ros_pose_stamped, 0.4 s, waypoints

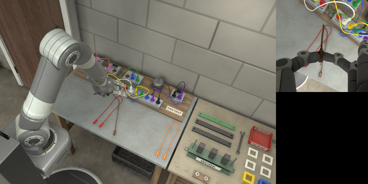R 527 -52 192, 37 2 -93, 50 -85 18, 5, tips 0 -17 158, 30 102 174, 0 11 161, -30 100 175. Base. Camera -219 -559 1289, 59 25 -77, 46 -89 6
pose: {position: {x: 0.5267, y: -0.0523, z: 0.1915}, orientation: {x: 0.943, y: 0.275, z: 0.185, w: 0.041}}
gripper: {position: 0.0048}
thumb: {thumb_x: 0.0000, thumb_y: -0.0172, thumb_z: 0.1577}
index: {index_x: 0.0303, index_y: 0.1020, index_z: 0.1740}
middle: {middle_x: 0.0000, middle_y: 0.0109, middle_z: 0.1605}
ring: {ring_x: -0.0303, ring_y: 0.1002, ring_z: 0.1745}
base: {forward: 0.0000, left: 0.0000, turn_left: 0.000}

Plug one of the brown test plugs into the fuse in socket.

pose: {position: {x: 0.6560, y: 0.0094, z: 0.2043}, orientation: {x: 0.889, y: 0.322, z: 0.322, w: 0.053}}
gripper: {position: 0.0000}
thumb: {thumb_x: 0.0000, thumb_y: -0.0086, thumb_z: 0.1531}
index: {index_x: 0.0303, index_y: 0.1088, index_z: 0.1697}
middle: {middle_x: 0.0000, middle_y: -0.0030, middle_z: 0.1515}
ring: {ring_x: -0.0303, ring_y: 0.1000, ring_z: 0.1746}
